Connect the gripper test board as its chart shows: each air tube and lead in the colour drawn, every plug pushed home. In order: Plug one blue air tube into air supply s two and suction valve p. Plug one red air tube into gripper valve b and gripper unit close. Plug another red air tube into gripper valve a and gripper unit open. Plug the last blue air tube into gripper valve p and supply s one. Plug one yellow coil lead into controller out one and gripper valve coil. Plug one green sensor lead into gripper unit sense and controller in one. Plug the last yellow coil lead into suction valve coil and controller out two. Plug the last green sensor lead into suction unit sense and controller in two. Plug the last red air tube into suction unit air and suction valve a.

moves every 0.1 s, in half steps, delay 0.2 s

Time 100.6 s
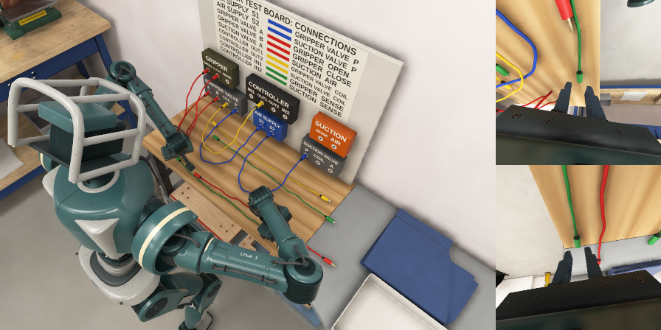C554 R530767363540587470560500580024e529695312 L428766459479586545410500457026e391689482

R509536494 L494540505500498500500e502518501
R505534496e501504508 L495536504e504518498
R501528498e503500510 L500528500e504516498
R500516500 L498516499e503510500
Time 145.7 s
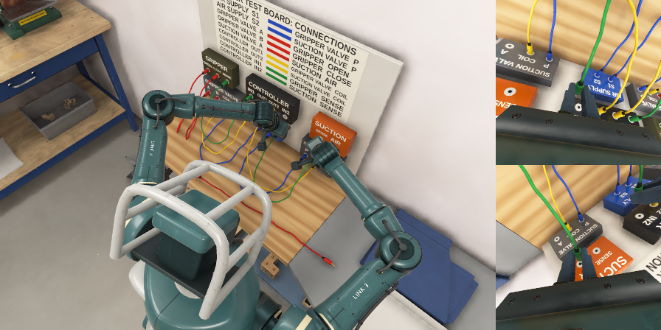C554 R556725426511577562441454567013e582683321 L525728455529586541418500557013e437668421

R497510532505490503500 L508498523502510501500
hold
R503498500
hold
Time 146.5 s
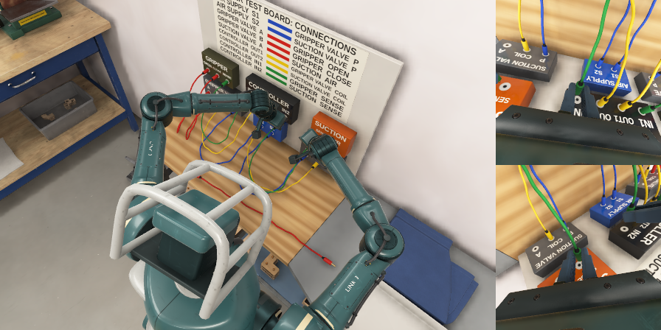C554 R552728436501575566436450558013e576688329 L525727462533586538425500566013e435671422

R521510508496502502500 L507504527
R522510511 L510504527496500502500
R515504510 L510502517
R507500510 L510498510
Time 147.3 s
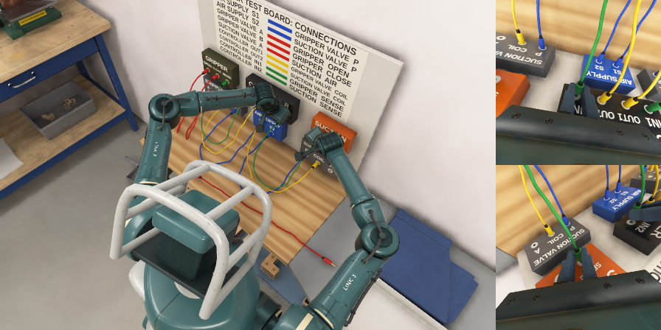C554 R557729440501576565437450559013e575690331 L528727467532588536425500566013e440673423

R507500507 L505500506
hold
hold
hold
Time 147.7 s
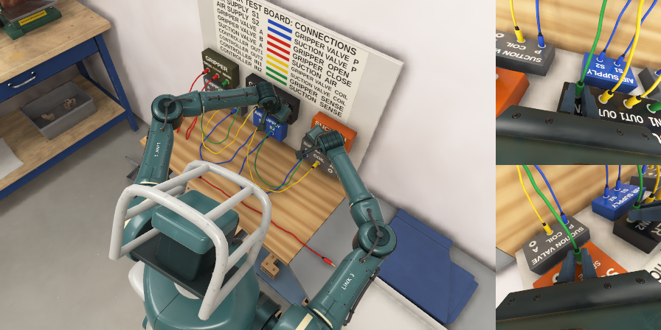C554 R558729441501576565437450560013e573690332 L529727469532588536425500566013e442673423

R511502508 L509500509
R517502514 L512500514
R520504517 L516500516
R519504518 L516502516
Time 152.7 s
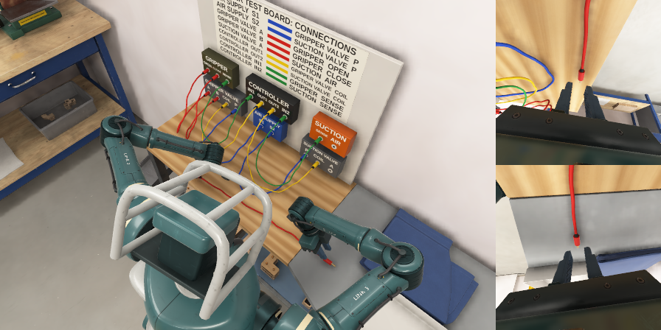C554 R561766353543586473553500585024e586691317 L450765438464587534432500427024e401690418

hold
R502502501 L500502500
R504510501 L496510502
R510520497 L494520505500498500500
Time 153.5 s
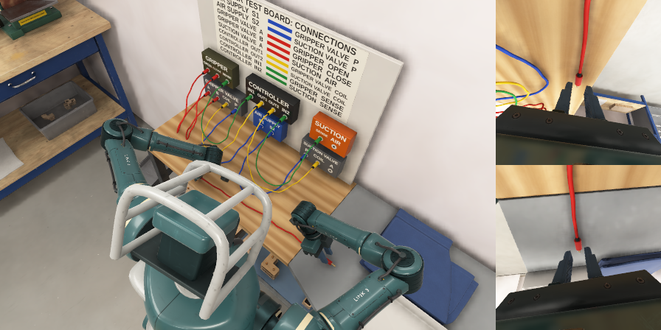C554 R563771352542587473554500584024e587693316 L448770439463587533434500425024e400693418

R500516500e498508503 L498516499e497514500
hold
R499500502
R499500502500500500476 L498502499500500500476
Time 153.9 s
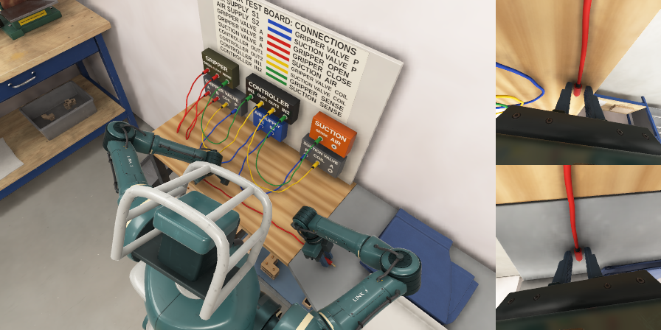C554 R564777352542587473554500584024e587696316 L448776439462587533434500425024e401696419

hold
R500500500
hold
hold
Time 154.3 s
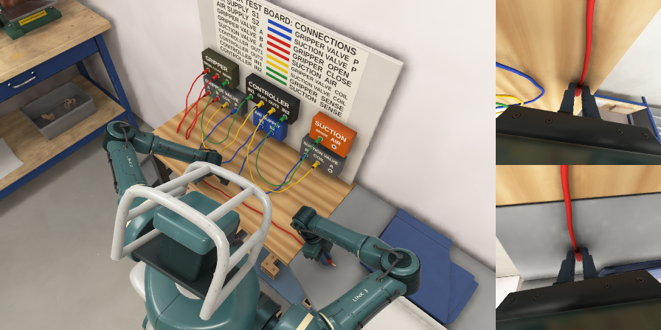C554 R564777352542587473554500584013e587696316 L448776439463587533434500425013e401696418

hold
R502476501501498498500 L502476501500502500500
R505448503504494498500 L506448502500506500500
R515430513508482496500 L524422505501518498500
R525428523512472494500 L540410506503530500500
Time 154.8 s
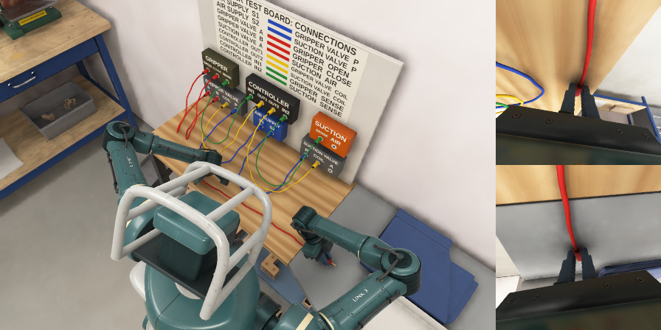C554 R564775352542587473553500585012e587695316 L448774439463587533433500426012e400695418

R530434534515468493500 L553412508504536498500
R531440539515466493500 L561418507502538497500
R529446545516466492500 L569424503502540497500e523468509
R526452550516466494500 L577430499502540497500
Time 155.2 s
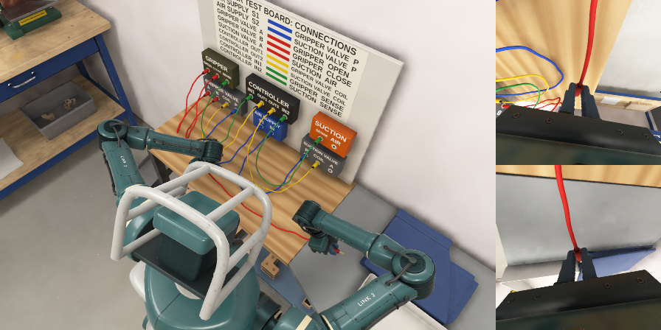C554 R569761357549587489538491592012e589686311 L455757440471587541420502439012e398691417

R521456557518466496500 L587434495502538497500
R516460560518464498500 L593438490501538496500
R511462564518464498500 L598442486501538496500
R507468566517466500500 L600446483501538496500
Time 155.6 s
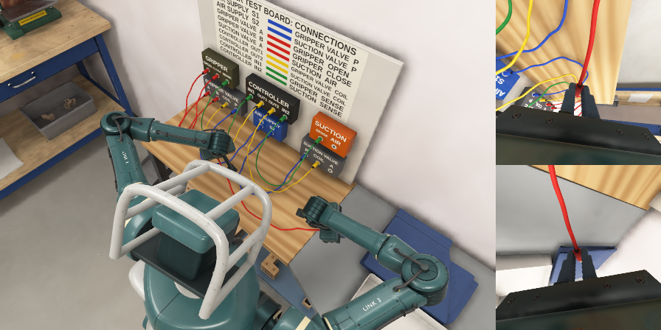C554 R574750367552585511513479597012e591679306 L471742440486586548407505465012e405685420

R502474570517468500500 L602452482501536496500e565466509
R497478569516468502500 L606458479499534494500e569468507
R495482570516468502500 L607462478499534494500e568472504
R492488570517470504500 L609468475499536494500
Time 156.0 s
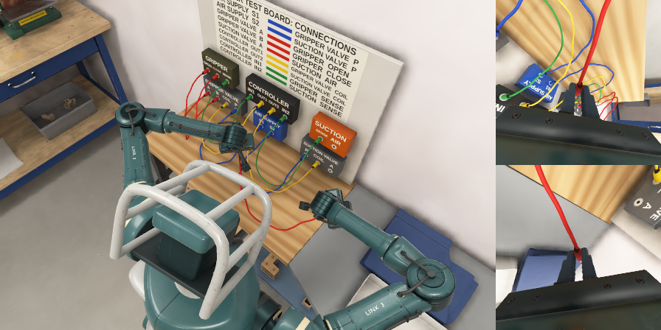C554 R575743381546582534489467594012e592678303 L492730437502586550401508491012e418679423

R487496570517468504500 L610472473501536496500
R486502568515468506500 L610478473500536497500
R481512568515468506500 L613486472498536496500e575492495
R477524567514468508500 L613494472499536494500e572496492
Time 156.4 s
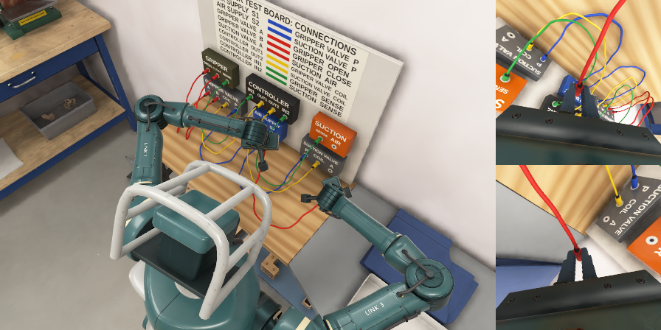C554 R574741396535578553470456585012e592680304 L515723432517586548402511517012e433674423

R472536564514466508500 L612504474499536494500e570506491
R470546560515466510500 L611512476496538495500e571516489
R471556555515468510500 L608520479496538495500e568520487
R473562552512470511500 L604526485498534496500
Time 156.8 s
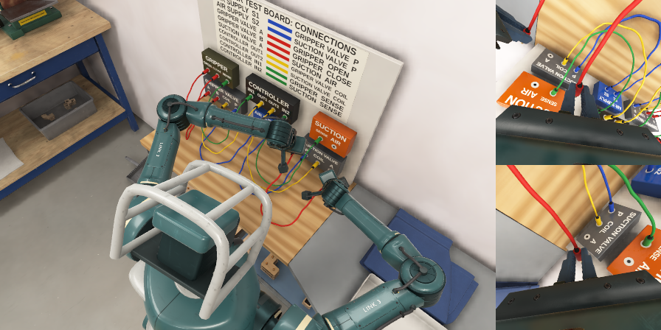C554 R569745410517573566453446570012e591686308 L539721427531586540410513542012e449673422

R485556546509474509500 L583526498498528496500
R497542535505482506500 L559522507500520497500
R500524520504490505500 L530514509500510497500
hold
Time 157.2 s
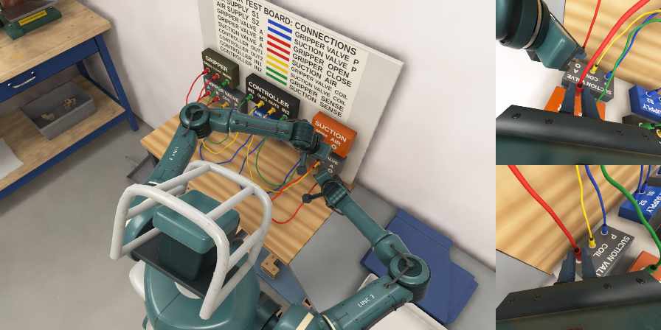C554 R564757421496567574444437554012e589695313 L560726424542586529423516562012e464678419

R500502500500500500500 L500500500501500498500
hold
hold
hold
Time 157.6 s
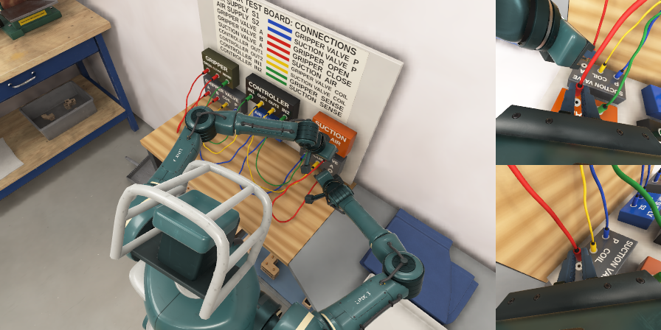C554 R564760424491566575443435550012e588697315 L564727425544585527426517566012e466680418

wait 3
R509506501499500502500 L501498513
R519510504498500503500e496492509 L503498524
R520508510 L507500522
R515502510 L510500514
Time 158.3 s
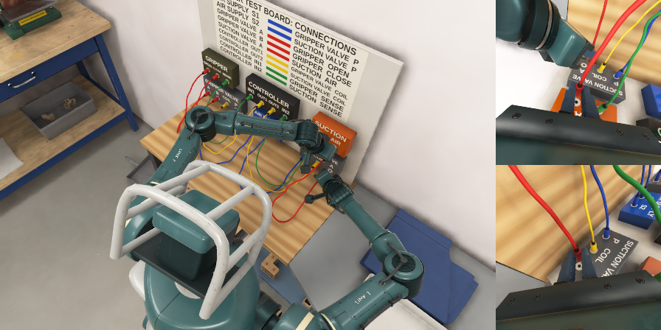C554 R565760424492566574443436551012e588697315 L564727426544585528426517566012e466680418

R510500510 L510498510
R509500509 L509500509
R507500510 L509500509
R507500510 L509500509
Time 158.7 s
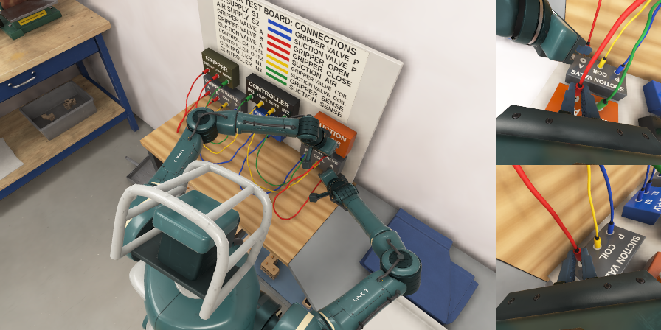C554 R568761426491567574444435551012e587696316 L566727429544585527426517565012e467681418

R510500510 L509500509
R509500509 L509500509
hold
L504500505
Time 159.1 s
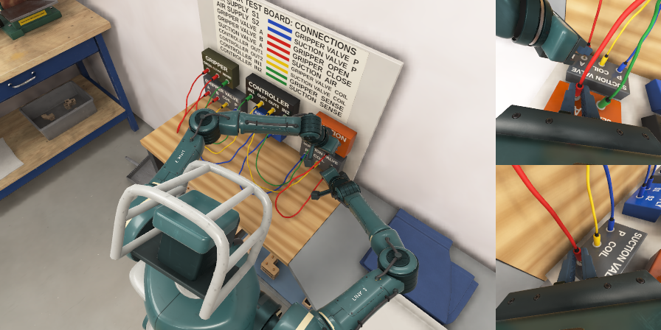C554 R570761428491567574444435551012e586697318 L567727431544585527426517565012e469682417

R503500502
hold
hold
R509500509 L506500509
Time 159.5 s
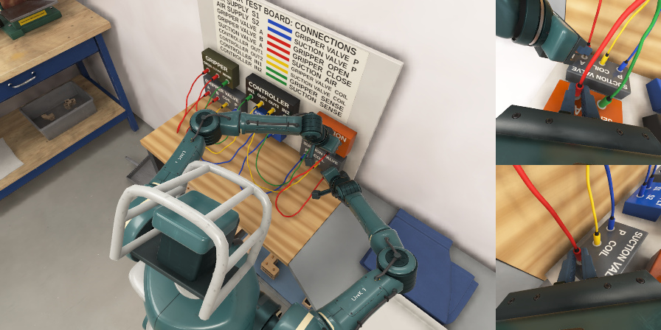C554 R570761428491567574443435551012e586698318 L568727432544586527426517565012e469682417

R514500515 L512500514
R517500517 L516500519500500500500
R517500517 L518500520
R517500517 L516502519
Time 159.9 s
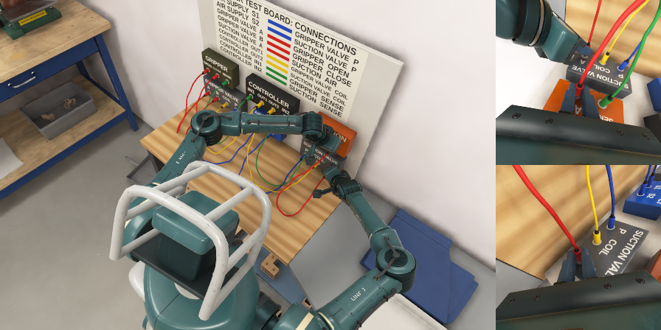C554 R571761429490567574444435551012e585699319 L569727433544586527426517565012e470683416

hold
hold
hold
R505500503 L505502506
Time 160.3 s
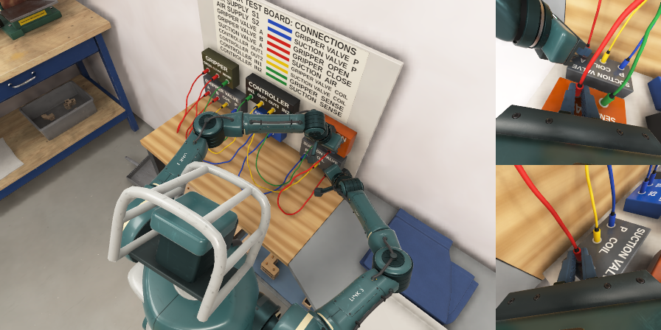C554 R572761430490567573443436552012e584700319 L569727434543587526426516566012e472683416

R500500500 L500502500
R500500497501502498500 L498500499
L498500499
hold
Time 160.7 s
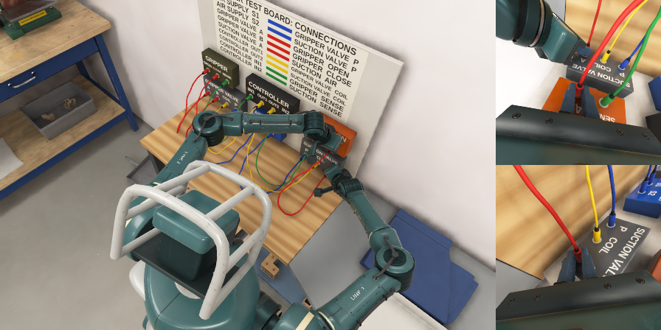C554 R572761430491567574444435551012e585699319 L569727434544586527426517566012e471683416

hold
hold
R500500497500500500514 L498500499500500500514
R500500497500500500512 L498500499500500500512
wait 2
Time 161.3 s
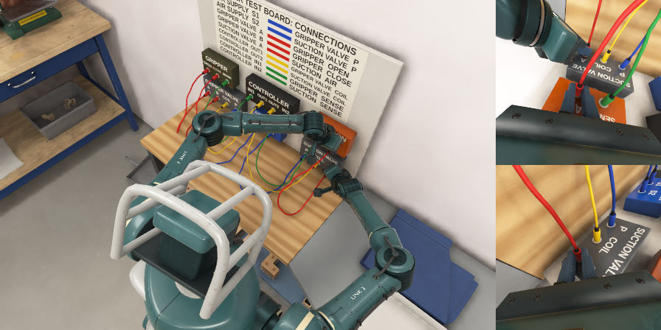C554 R572761430491567574444435551016e585699319 L569727434544586527427517566013e471683416

hold
hold
R501482481 L489478495e489480502
R504460463498500499510 L475456487500500500510
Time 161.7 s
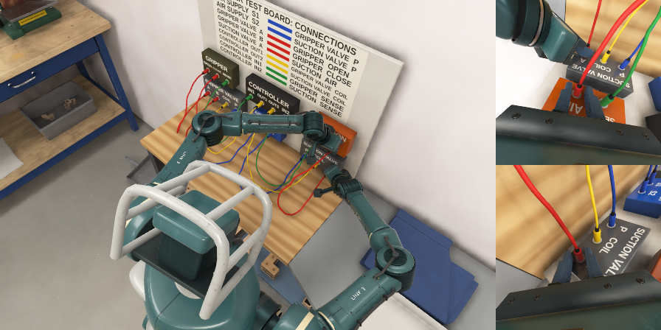C554 R572761430491567574444435552024e585699319 L569727433544586527427517566024e470683417

R506430460495500497500 L456448479500500503500
R505412469492498494519e513434472 L441456475500500503515
R505400476489498492500 L430472477499500504500
R501400474487498488511 L423486477498500506511
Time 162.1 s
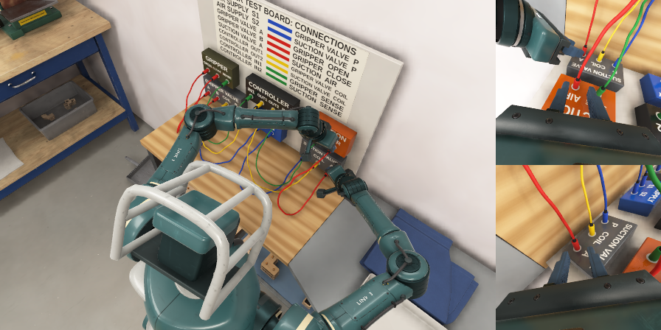C554 R573751423492568572442438553038e588692314 L563719430543586527426516566039e466678418

R494408457483496486500 L418494474500502507500
R489420436482496487511 L417492472500502507511e435486512
R479434419482498487500 L417492472500500507500e438484508
R472448409484498488510 L419490472500500507510
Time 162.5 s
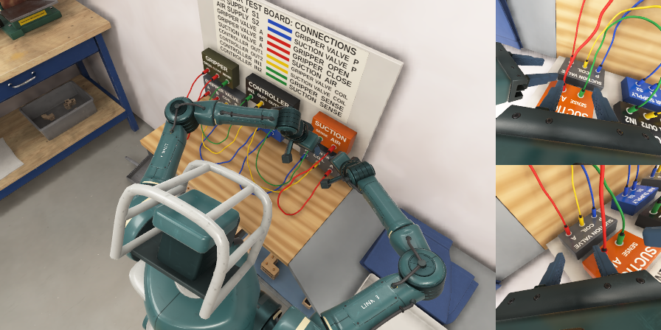C554 R573731416497576565436449557058e589677308 L546716425540587527426513566058e453675421

R467458405485498490500 L421490473500500507500
R462464404487500491508e499452440 L425488474500500507508
R460466405489500492500e494454439 L428488473
R461468403490498493500e495464438 L428486471499500504500
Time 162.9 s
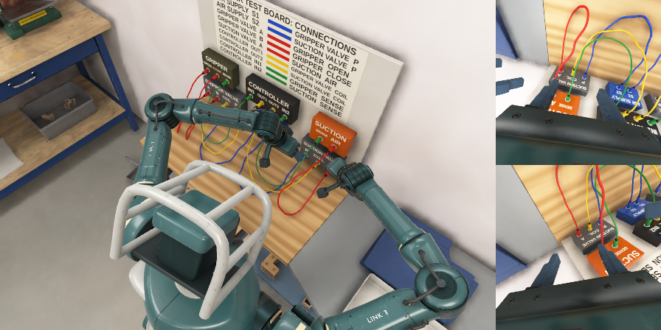C554 R567720397503582557432460561077e590665297 L530714419537589527426510566077e439672423

R460470405490498493500e496472440 L429486472499500504500
R462472409489500495500e495474442 L435486474499500504500
R467476425491500496500 L445490481499500504500
R476482444 L457492484
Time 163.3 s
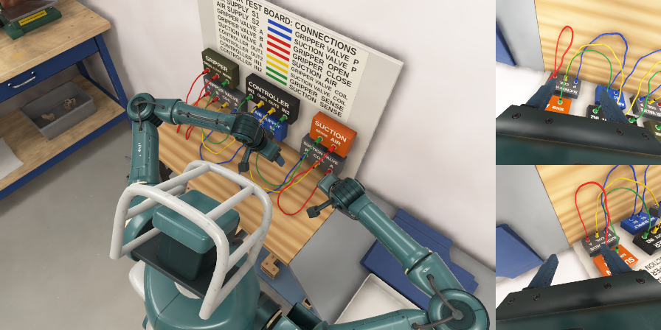C554 R559713377508586551429469563080e589657283 L515711412534590527426508566080e428671422

R488492469496500499500 L477496491
hold
hold
hold
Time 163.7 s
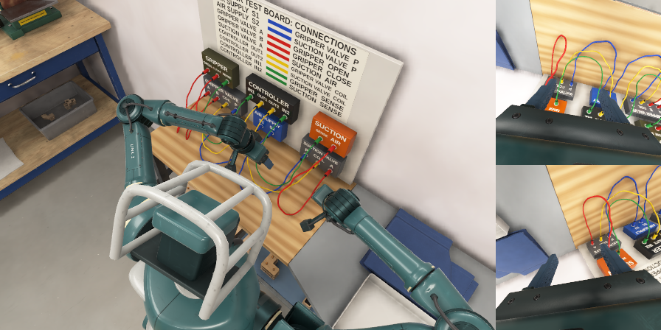C554 R555709366510587548429472565080e588655275 L507709409533590527426507567080e421671421

hold
hold
hold
hold
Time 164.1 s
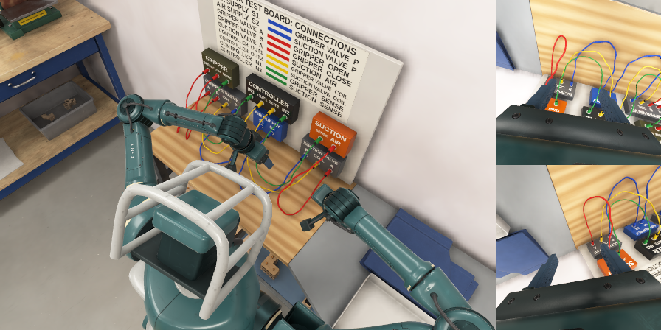C554 R555709367510587548429473565080e588655276 L507709409533590527426507566080e421671421

hold
hold
hold
hold
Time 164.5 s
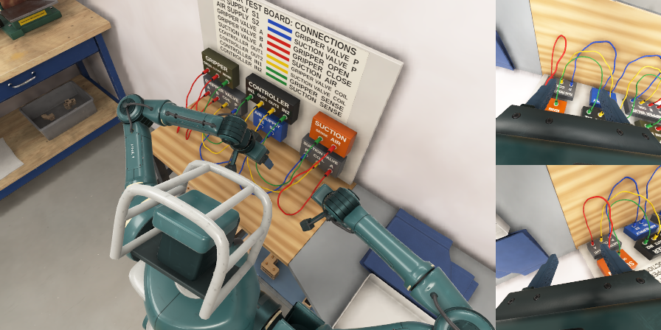C554 R555710367510587548429473565080e588655276 L507710409533590527426507566080e421671421

done
